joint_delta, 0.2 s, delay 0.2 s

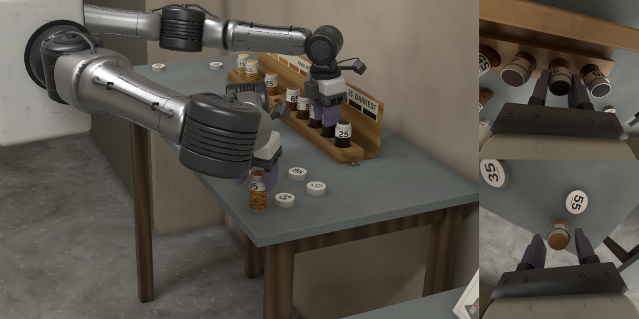R joints 93 81 -109 140 -108 66 -153, 353 -314 888, 21 15 -97, 57 -82 0, 51. L joints 81 -15 -79 33 70 -85 43, 652 -111 893, 11 -1 -99, -8 -100 0, 34. Torso joints 428. Base. Camera -304 -1460 1518, 43 80 -41, 88 -47 1

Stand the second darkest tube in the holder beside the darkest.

R490497496496488492502479 L494496499490496507495517 B500500500
